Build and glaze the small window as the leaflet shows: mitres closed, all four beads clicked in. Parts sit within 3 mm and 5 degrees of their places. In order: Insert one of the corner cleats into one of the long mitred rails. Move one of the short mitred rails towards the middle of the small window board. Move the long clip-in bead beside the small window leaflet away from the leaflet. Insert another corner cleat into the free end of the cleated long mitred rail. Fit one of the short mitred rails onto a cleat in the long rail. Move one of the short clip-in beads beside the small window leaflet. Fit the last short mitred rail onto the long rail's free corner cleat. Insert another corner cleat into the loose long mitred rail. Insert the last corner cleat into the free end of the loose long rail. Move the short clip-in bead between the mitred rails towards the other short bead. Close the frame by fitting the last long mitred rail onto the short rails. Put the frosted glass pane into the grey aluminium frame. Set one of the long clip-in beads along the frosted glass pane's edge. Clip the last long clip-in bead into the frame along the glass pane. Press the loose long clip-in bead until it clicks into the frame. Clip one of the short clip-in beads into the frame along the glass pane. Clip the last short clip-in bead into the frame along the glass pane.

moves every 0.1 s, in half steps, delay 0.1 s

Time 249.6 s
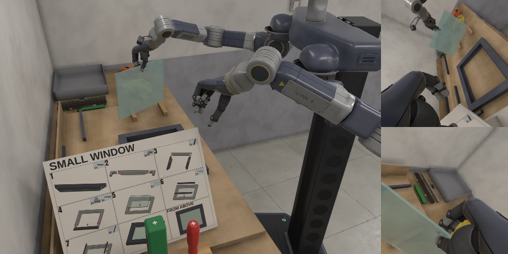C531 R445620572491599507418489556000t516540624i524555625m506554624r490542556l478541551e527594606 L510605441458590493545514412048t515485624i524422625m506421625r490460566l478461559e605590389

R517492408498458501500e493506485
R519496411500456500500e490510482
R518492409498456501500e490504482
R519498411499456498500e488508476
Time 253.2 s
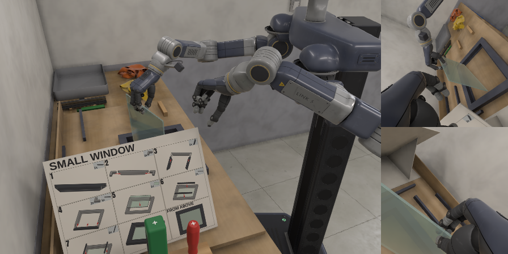C531 R457630498492599494421490440000t516539624i524555625m506554624r490542556l478541551e519604583 L510605441458590493545514412048t515485624i524422625m506421625r490460566l478461559e606589389

R492494499498508501500
R492494499500510500500
R493494498500510500500
R493492498500510500500
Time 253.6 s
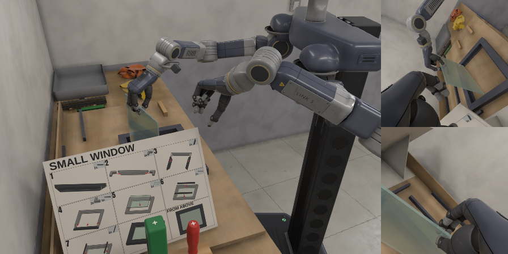C531 R454630497491599494417490445000t516539624i524555625m506554624r490542556l478541551e518603581 L510605441458590493545514412048t515485624i524422625m506421625r490460566l478461559e606589389

R492492499500508500500
R490492498500508503500
R490494498500510503500
R493494498500508500500
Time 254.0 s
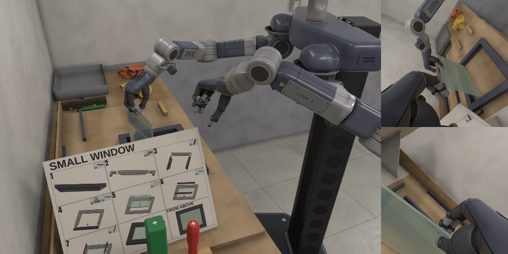C531 R452630496491599495413489451000t516539624i524555625m506554624r490542556l478541551e517602578 L510605441458590493545514412048t515485624i524422625m506421625r490460566l478461559e606589389

R492494499500508500500
R489492499500508500500
R489494496500506500500
R489494496498506501500
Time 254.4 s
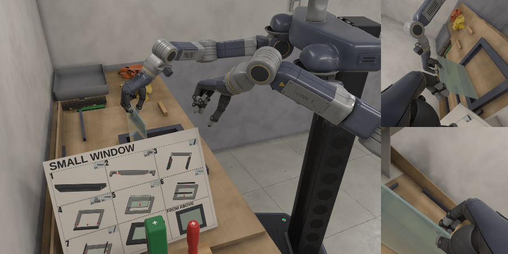C531 R448630495491599496410490457000t516539624i524555625m506554624r490542556l478541551e517601574 L510605441458590493545514412048t515485624i524422625m506421625r490460566l478461559e606589389

R487494497500506503500
R487494497501506502500
R490494498500506500500
R490494498500506500500
